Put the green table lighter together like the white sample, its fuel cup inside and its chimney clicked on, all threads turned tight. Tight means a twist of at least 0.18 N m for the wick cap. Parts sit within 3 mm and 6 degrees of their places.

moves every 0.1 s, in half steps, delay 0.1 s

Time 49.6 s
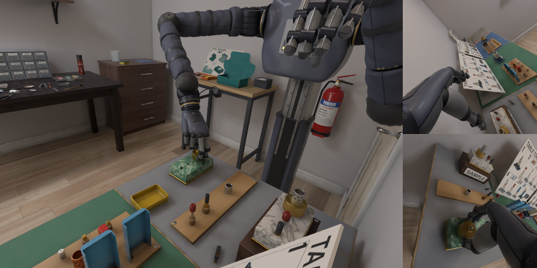C526 R502587389501600500535500406034t516522624i524571625m506571624r490542556l478542551e465498474 L537504324489598486562517577096t515512623i521394624m504394625r487393622l472396602e602527353

R501506503499512502500
R501506503499512502500
R501506503500514500500
R501506503502514501500
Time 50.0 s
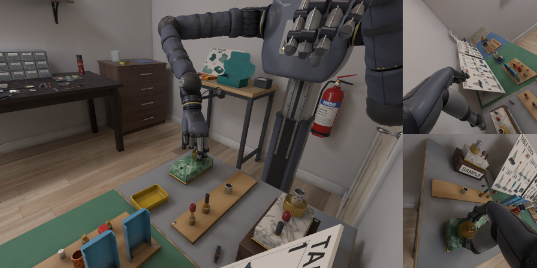C526 R502587389500600499526499403034t516522624i524571625m506571624r490542556l478542551e465501476 L537504324489598486562517577096t515512623i521394624m504394625r487393622l472396602e601527353

R501506503502512501500
R502506501500512500500
R501506503500512500500
R501506503500514500500
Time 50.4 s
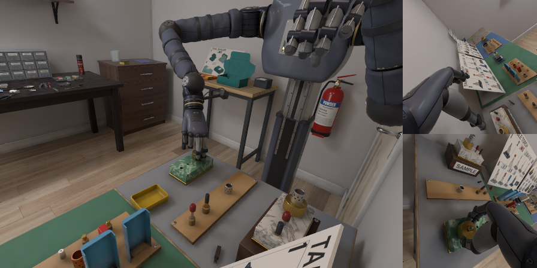C526 R502587389501600500516499401034t516522624i524571625m506571624r490542556l478542551e465504478 L537504324489598486562517577096t515512623i521394624m504394625r487393622l472396602e601527353

R502506501502534501500
R501506503502566501500e515558505
R501506503500590500500
R502506501499598502500e527562467
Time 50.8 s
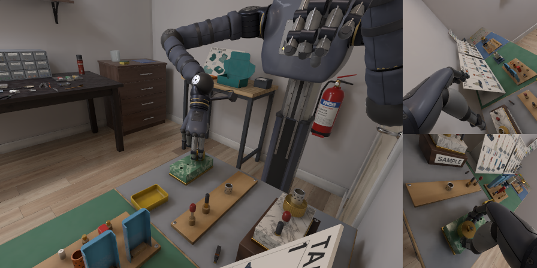C526 R502587389501600500470500405034t516522624i524571625m506571624r490542556l478542551e468515479 L537504324489598487562517577096t515512623i521394624m504394625r487393622l472396602e601527353

R502506501501600503500
R500506500502600501500
R500506500500596500500e544550434
R500506500501590503500
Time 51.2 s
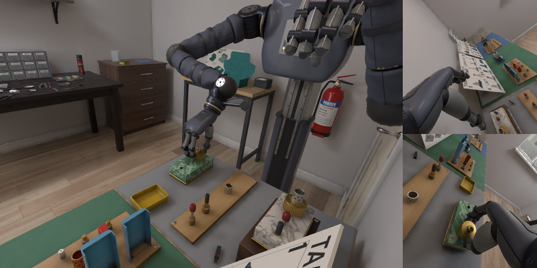C526 R502587389501600499418501442033t513522624i524570625m506571625r490542556l478542551e474525471 L537504324489598486562517577096t515512623i521394624m504394625r487393622l472396602e601527353

R499506502502580501500
R499504502502566501500t511523494r500501499
R499504502504546501500e527518467
R502504501502522501500t513524494m499490497
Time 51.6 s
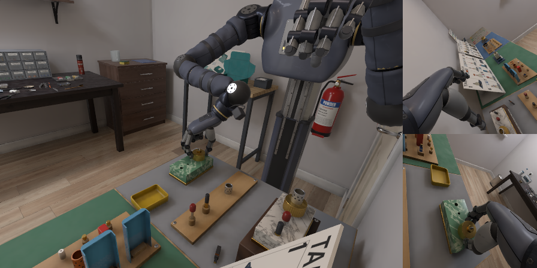C526 R502588389501600500400501496032t509523623i524570625m507570625r490543556l478542551e484533458 L537504324489598486562517577096t515512623i521394624m504394625r487393622l472396602e601527353

hold
R500500500500500500500t515524494
hold
hold
